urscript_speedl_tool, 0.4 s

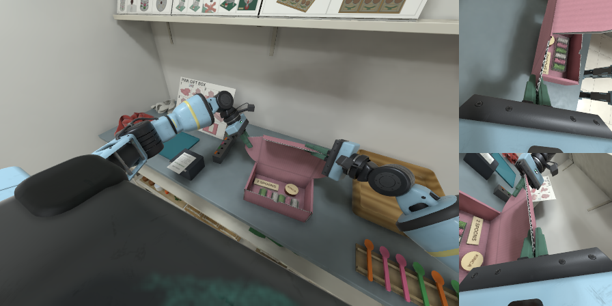R 270 343 389, -54 24 81, 16 -91 37, 3. L 87 421 502, 56 79 -26, -38 -3 -92, 2. Base. Head 27 43. Camera 593, 0 69 73, 100 0 0

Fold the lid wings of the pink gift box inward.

speedl(in_tool([-0.002, -0.038, 0.006, -0.55, -0.01, -0.80]), a=5) # right
rq_move(245) # right
speedl(in_tool([0.000, 0.000, 0.000, 0.01, -0.02, -0.01]), a=5) # left
rq_move(246) # left
set_base([0.000, 0.000, 0.000])
set_head([0.00, 0.00])
